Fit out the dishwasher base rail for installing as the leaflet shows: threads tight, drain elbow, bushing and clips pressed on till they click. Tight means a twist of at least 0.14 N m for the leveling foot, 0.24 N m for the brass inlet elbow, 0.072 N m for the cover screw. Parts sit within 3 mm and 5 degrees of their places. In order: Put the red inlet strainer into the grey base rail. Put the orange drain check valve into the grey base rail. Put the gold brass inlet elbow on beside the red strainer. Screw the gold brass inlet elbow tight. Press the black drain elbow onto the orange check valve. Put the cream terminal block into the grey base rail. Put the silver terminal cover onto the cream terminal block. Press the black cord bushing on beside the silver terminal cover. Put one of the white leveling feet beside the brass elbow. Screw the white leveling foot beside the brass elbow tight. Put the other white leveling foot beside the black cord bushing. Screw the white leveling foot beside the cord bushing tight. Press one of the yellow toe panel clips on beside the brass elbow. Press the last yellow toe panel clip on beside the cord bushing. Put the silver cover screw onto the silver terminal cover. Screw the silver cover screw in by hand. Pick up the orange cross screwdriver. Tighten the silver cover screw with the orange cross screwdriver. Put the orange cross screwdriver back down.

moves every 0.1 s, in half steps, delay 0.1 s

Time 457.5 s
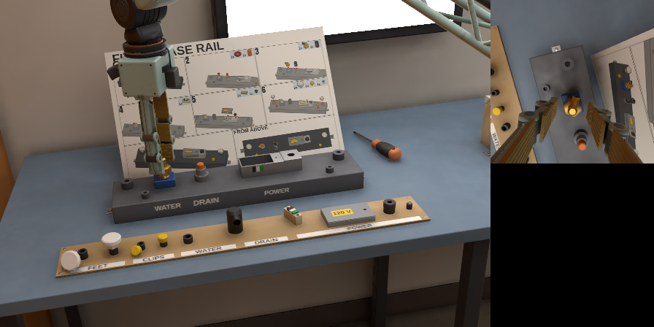C526 R444643549500600500514500599058e520508474

R500500500500416500500
R500500500500416500500
R500500500500416500500
R500500500500418500500
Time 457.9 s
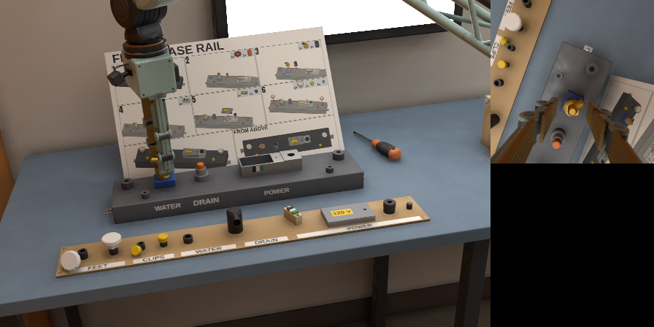C526 R444643549500600500453500588058e520508474

R500500502500418500500
R500500502500416500500
R500500500500416500500
R500500498500416500500
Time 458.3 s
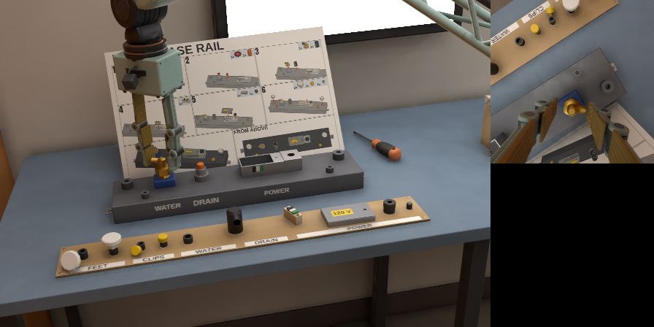C526 R444643549500600500410500544058e521508474

R500500500500418500500
R500500500500418500500
R500500500500416500500
R500500500500416500500
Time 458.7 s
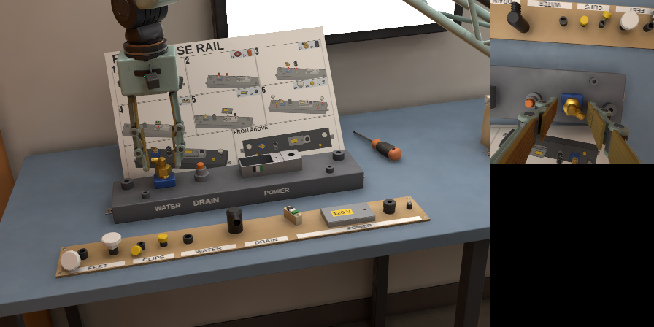C526 R444643549500600500401500483058e521508474

R500500500500418500500
R500500500500418500500
R500500500500416500500
R500500500500416498500
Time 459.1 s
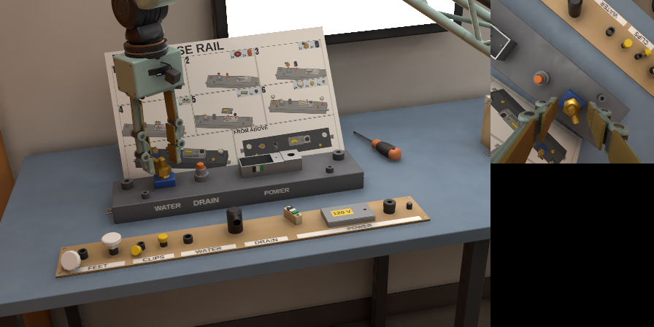C526 R444643549499600500430499429058e521508474

R500500500500416498500
R500500500500418500500
R500500500500418500500
R500500500500416500500
